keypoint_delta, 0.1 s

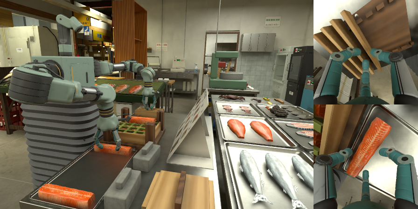R -200 380 790, 5 98 17, -24 18 -95, 70, tips 0 -43 147, 37 21 147, -38 22 146. L -56 344 1315, 0 100 0, -24 0 -97, 26, tips 0 21 147, 18 -11 147, -18 -11 147. Base. Camera 427, 0 24 97, 100 -1 0

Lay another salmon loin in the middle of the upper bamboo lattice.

R500517502501500501499500492t500500500i500500500m500500500 L500500500500501496502501505i500500500m500500500 B500500500
